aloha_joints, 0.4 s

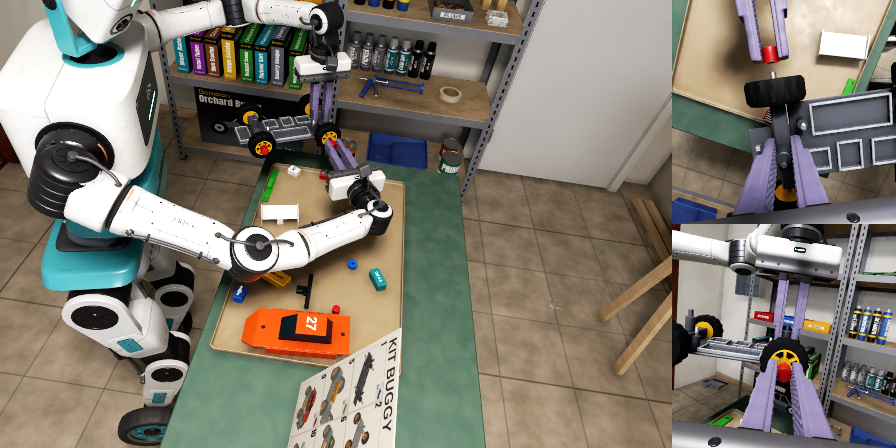R joints 63 14 -68 46 -26 73 -99, 539 82 204, -21 98 0, 98 21 0, 16. L joints 92 35 -78 86 -90 103 -28, 516 192 214, 1 0 -100, -98 -21 -1, 17. Torso joints 387. Base. Camera 334 -836 901, 17 67 -72, 98 -15 9
[1.605, 0.618, -1.364, 1.496, -1.565, 1.796, -0.482, 0.13, 1.095, 0.242, -1.187, 0.797, -0.461, 1.280, -1.728, 0.13, 0.387, 0.000, 0.000, 0.000]

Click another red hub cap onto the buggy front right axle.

[1.606, 0.614, -1.362, 1.487, -1.558, 1.803, -0.486, 0.00, 1.096, 0.236, -1.189, 0.807, -0.463, 1.265, -1.722, 0.00, 0.387, 0.000, 0.000, 0.000]
